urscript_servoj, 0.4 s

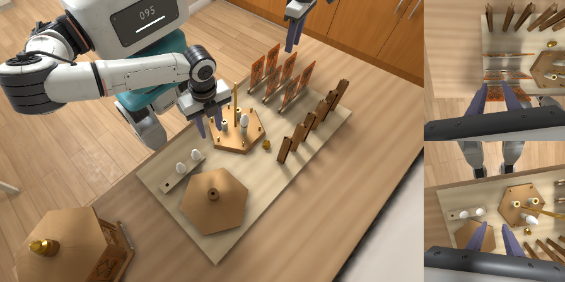R joints 111 18 -110 99 -72 74 -90, 425 -39 180, 1 1 -100, 26 97 1, 44. L joints 109 82 -100 113 96 -98 -138, 373 405 212, 0 0 -100, 18 -98 0, 40. Torso joints 367. Base. Camera 763 -265 781, -43 29 -85, 66 75 -8
servoj([1.9413, 0.3100, -1.9217, 1.7362, -1.2526, 1.2852, -1.5629]) # right
rq_move(168) # right
servoj([1.9064, 1.4276, -1.7398, 1.9799, 1.6828, -1.7034, -2.4056]) # left
rq_move(175) # left
set_torso([0.367])
set_base([0.000, 0.000, 0.0000])

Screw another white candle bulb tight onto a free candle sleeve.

servoj([1.8975, 0.5984, -1.9748, 1.9374, -1.3878, 1.2815, -2.0450]) # right
servoj([1.9042, 1.4281, -1.7417, 1.9813, 1.6797, -1.7005, -2.4052]) # left
set_torso([0.368])
set_base([0.000, 0.000, 0.0001])
